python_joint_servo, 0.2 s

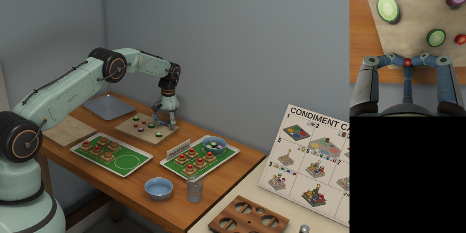R joints 2 58 48 0 64 -61, 653 -21 815, 0 0 -100, 51 86 0, 14, tips 0 -17 133, 15 8 133, -10 6 133. Torso joints 236. Base. Camera -535 -900 1663, 72 51 -48, 59 -81 3
arm.servo_j([0.031, 1.020, 0.841, 0.005, 1.117, -1.067])
arm.gripper.move(0.014)
arm.move_thumb(0.000, -0.017, 0.133)
arm.move_index(0.015, 0.008, 0.133)
arm.move_middle(-0.010, 0.006, 0.133)
torso.move(0.236)
base.move(0.000, 0.000, 0.000)

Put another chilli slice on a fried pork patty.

arm.gripper.move(0.012)
arm.move_index(0.014, 0.008, 0.132)
arm.move_middle(-0.008, 0.005, 0.132)
